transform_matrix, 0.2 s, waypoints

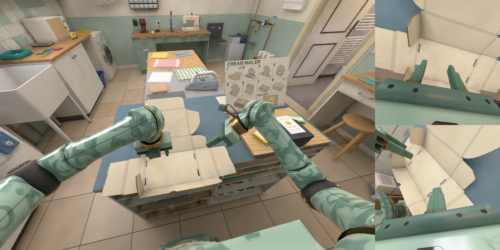R 420 -165 105, 8 66 -74, 85 -44 -29, 0. L 416 41 99, 17 0 -99, 1 -100 0, 52. Base. Head -12 46. Camera 142 -17 525, 68 -14 -72, -20 -98 0
right matrix: 0.520 0.850 0.085 0.420 0.606 -0.438 0.664 -0.165 0.602 -0.294 -0.743 0.105; gripper: 0.000
left matrix: 0.986 0.010 0.166 0.416 0.010 -1.000 0.001 0.041 0.166 0.001 -0.986 0.099; gripper: 0.052
base: 0.000 0.000 0.000
head: -0.201 0.798

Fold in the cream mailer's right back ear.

right matrix: 0.516 0.855 0.056 0.461 0.565 -0.389 0.728 -0.194 0.644 -0.344 -0.684 0.080
left matrix: 0.985 -0.008 0.171 0.411 -0.009 -1.000 0.005 0.028 0.171 -0.006 -0.985 0.050; gripper: 0.085
